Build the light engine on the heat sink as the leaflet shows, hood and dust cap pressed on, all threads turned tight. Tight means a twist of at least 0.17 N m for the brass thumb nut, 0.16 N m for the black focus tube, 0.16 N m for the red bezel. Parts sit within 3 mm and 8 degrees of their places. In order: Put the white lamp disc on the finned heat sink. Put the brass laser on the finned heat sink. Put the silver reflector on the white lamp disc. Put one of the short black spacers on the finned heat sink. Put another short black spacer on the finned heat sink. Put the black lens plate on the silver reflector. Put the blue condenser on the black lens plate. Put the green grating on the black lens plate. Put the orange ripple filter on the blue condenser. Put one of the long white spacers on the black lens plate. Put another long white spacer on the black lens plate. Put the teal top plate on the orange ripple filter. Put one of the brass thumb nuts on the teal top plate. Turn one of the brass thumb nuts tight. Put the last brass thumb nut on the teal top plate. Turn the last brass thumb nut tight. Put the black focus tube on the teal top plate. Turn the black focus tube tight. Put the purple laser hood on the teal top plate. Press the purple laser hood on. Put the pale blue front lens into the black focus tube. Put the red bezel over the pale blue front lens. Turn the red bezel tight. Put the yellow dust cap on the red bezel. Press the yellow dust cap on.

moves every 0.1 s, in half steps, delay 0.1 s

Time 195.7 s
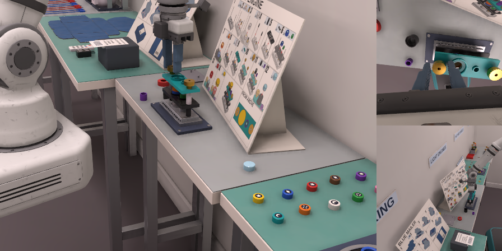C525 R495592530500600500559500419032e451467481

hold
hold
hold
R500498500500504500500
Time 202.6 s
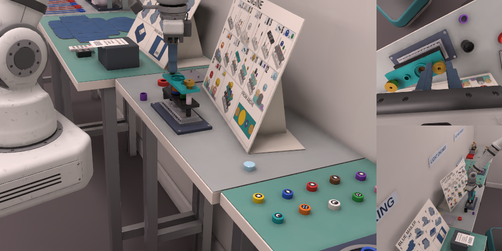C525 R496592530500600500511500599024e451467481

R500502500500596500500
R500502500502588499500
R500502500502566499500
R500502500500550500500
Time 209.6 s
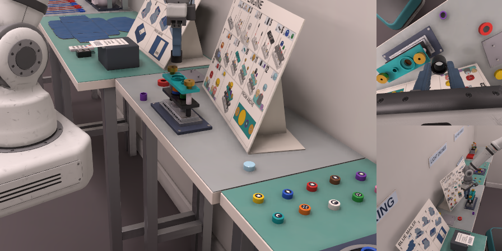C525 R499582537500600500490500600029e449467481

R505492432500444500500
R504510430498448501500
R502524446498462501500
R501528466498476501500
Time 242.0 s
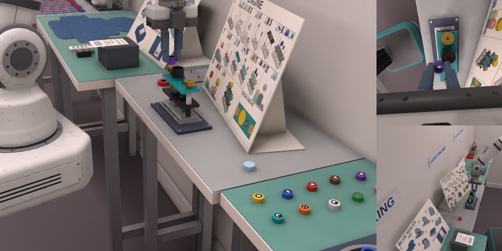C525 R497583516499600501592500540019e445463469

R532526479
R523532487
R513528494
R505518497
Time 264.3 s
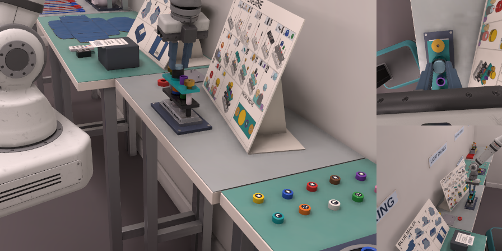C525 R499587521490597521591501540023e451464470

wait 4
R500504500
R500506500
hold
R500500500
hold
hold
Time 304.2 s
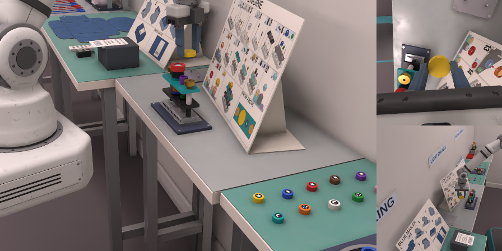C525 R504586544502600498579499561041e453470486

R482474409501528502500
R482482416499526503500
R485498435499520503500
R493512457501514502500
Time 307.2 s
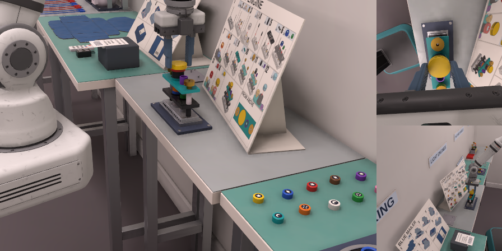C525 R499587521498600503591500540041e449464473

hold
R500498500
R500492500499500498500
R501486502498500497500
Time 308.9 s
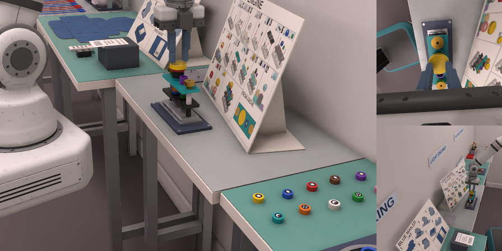C525 R499584521500600501591500540022e447464473

R500508500
R500506500
hold
R500502500
hold
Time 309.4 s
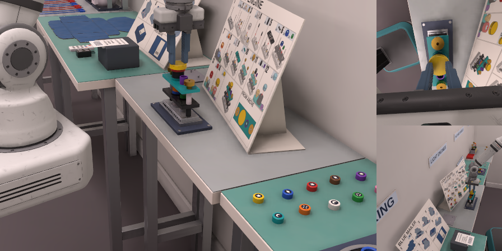C525 R499585521500600500591500540022e448464473

hold
R500508500
R500514500
R500522500
R500526500
R500528500
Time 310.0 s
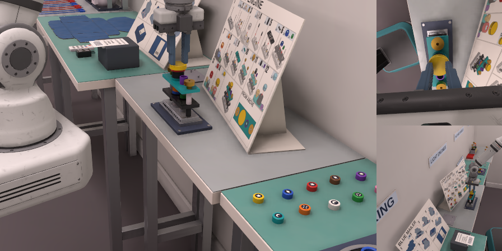C525 R499585521500600501591499540022e448464474

R500532500
hold
hold
R499516498
R499496498
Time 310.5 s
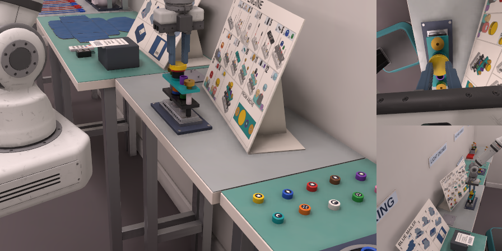C525 R499585521500600501591499540022e448464473

R499464498
R496430498500500500540
R491418497500500500540
R487424495500500500540
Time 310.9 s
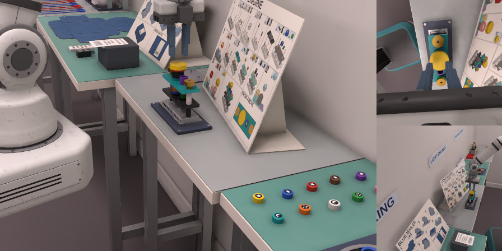C525 R499575521500600500591500540022e442462468

R486442493500500500540
R487460495500500500540
R493480497500500500540
R500494500500500500540
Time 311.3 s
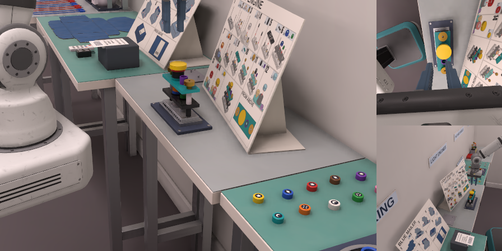C525 R496564520500600501591500540031e436460463

R500502500500500500535
R500502500
hold
hold
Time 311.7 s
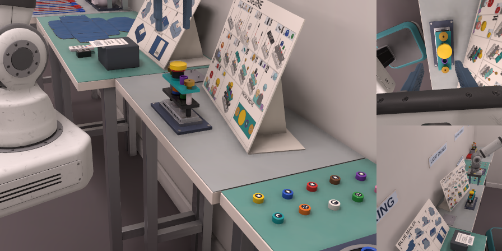C525 R496564520500600501591500540067e436460463

hold
hold
hold
hold
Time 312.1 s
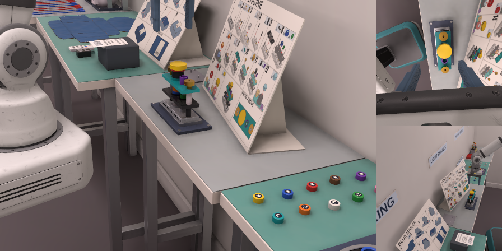C525 R496564520500600501591500540071e436460463

hold
hold
hold
hold
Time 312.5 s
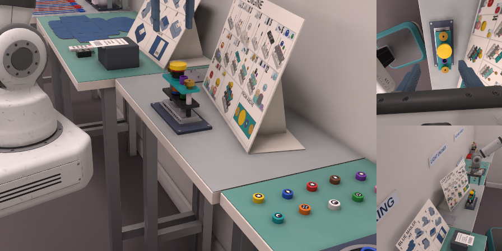C525 R496564520500600501591500540071e436460463

done
